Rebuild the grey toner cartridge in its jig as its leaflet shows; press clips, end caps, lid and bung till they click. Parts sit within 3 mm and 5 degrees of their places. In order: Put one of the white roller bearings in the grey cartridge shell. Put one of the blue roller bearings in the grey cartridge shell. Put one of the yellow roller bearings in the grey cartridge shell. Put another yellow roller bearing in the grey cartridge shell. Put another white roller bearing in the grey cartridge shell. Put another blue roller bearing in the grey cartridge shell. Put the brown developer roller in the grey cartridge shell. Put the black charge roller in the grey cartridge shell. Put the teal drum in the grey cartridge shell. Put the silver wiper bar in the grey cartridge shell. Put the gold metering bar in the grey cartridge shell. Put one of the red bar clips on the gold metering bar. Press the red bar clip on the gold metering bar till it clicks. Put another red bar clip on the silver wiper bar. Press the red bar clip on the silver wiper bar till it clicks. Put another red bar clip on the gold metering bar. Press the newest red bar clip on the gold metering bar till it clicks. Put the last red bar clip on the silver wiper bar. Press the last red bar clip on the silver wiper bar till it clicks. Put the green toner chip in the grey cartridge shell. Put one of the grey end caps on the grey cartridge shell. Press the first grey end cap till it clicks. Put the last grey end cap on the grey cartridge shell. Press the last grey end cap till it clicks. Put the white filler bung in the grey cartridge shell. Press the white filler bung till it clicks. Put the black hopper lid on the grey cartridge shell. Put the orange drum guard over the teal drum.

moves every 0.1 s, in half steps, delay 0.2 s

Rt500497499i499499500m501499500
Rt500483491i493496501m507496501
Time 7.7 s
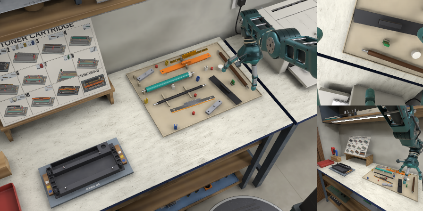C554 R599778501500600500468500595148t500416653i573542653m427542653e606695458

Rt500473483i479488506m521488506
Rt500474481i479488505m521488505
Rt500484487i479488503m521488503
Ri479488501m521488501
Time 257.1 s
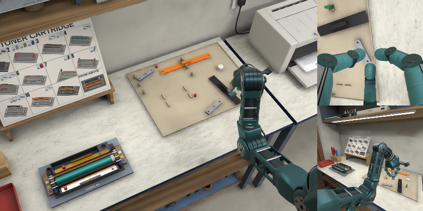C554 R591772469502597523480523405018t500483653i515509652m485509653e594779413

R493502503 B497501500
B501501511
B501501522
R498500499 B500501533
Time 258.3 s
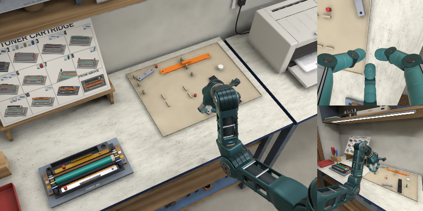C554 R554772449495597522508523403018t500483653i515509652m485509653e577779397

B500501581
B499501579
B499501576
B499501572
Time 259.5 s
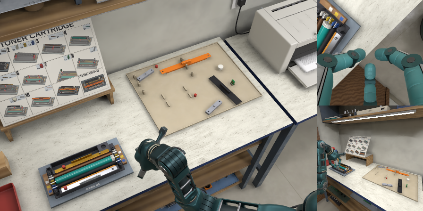C554 R498773388484597516559523422018t500483653i515509652m485509653e545779354

R500500503 B512501485
B523500468
R496504502 B534499450
B543498436
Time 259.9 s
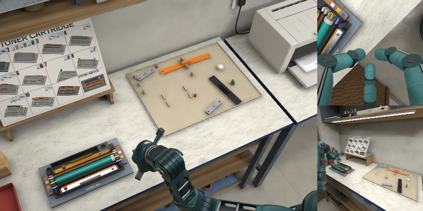C554 R496772387484597517559523422018t500483653i515509652m485509653e542779353

R499502504 B551497426
R499502504 B557495418
B561494414
B564493414
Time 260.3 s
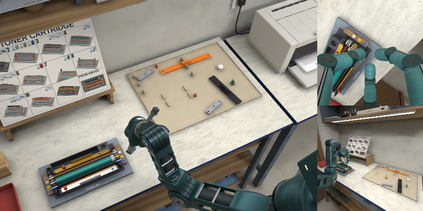C554 R489772414487597519545523414018t500483653i515509652m485509653e531779370

B564493416
B562493421
B557494428
B551495438
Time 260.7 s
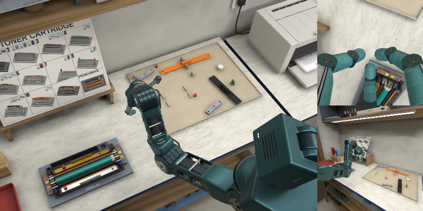C554 R490773454492597521523523405018t500483653i515509652m485509653e520779400

B543495449
B534496461
R501498496 B523497476
B512497491
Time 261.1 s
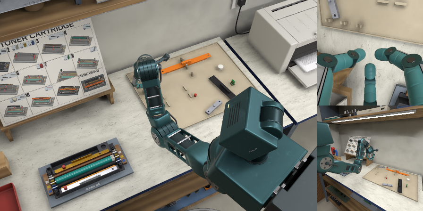C554 R497773483496597522505522403018t500483653i515509652m485509653e516779426

R499496494
hold
hold
hold
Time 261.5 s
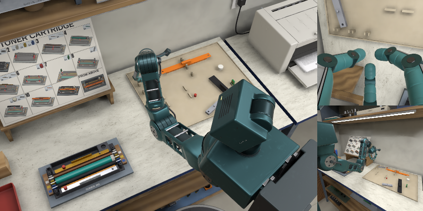C554 R496773488497597522502523403018t500483653i515509652m485509653e515779433

hold
hold
hold
hold
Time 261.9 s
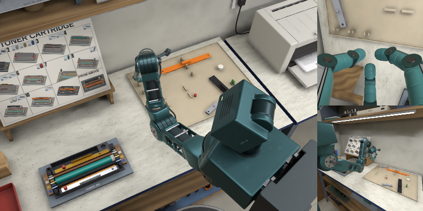C554 R497773488497597523502523403018t500483653i515509652m485509653e515779433

hold
B500500500
B503500500
B508500500
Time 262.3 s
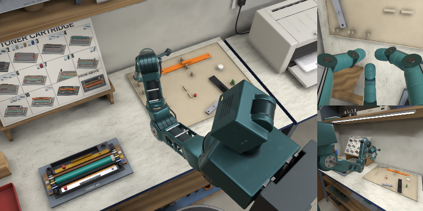C554 R497773488497597523502523403018t500483653i515509652m485509653e515779433

B511500502
hold
hold
hold
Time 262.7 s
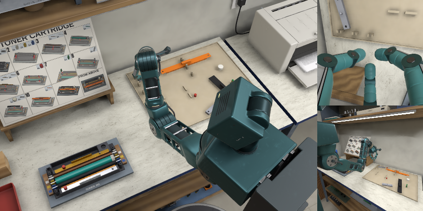C554 R496773491497597523501523403018t500483653i515509652m485509653e514779436

hold
hold
hold
hold
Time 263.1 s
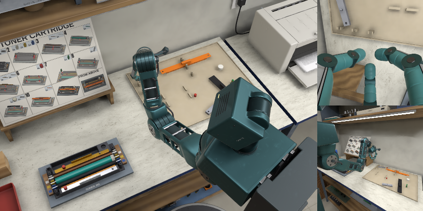C554 R494772490497597523502523403018t500483653i515509652m485509653e512779435

hold
hold
hold
R504496518500504500500
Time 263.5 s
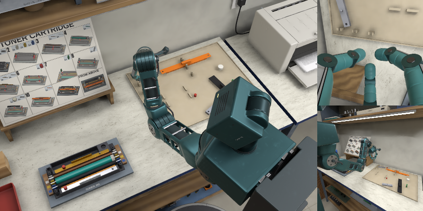C554 R495772490497597523502523403018t500483653i515509652m485509653e513779435

R509492539498508499500
R518494567496514499500
R524500589496520499500
R526504603496522499500
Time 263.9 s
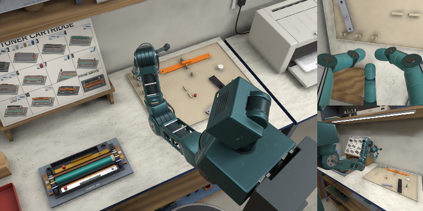C554 R496771496498598522498522402018t500483653i515509652m485509653e513777437

R526506608497522498500
R523516608498522499500
R521530604500520500500
R517554592500516500500
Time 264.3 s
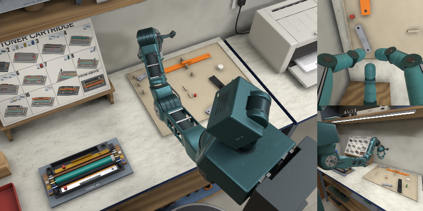C554 R502773517503598517483517403018t500483653i515509652m485509653e517766446

R515576575500512500500
R509590549500510500500
R506592529502508501500
R502574514
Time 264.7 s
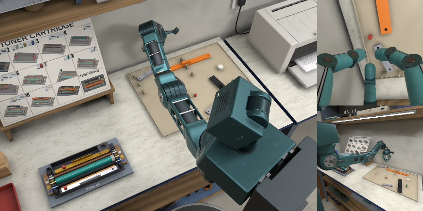C554 R507786535505599514472515405018t500483653i515509652m485509653e521754451

R501550506
R499524502
R500510500
hold
